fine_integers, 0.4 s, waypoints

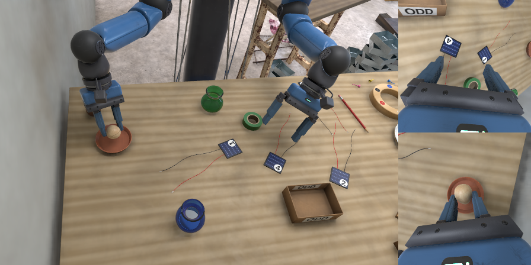R 475 -377 51, 39 16 -91, 37 -93 0, 36. L 519 97 88, 35 -45 -82, -40 -86 31, 94. Base. Camera 976 -290 719, -57 19 -80, 13 98 13
47464,-37660,5076,-29362,-5626,-6421,3590,51852,9677,8774,26229,-4651,6206,9400,0,0,0

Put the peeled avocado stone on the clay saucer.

47464,-37660,3476,-29356,-5667,-6408,3040,51866,9686,8731,26229,-4651,6207,9400,-6,18,4
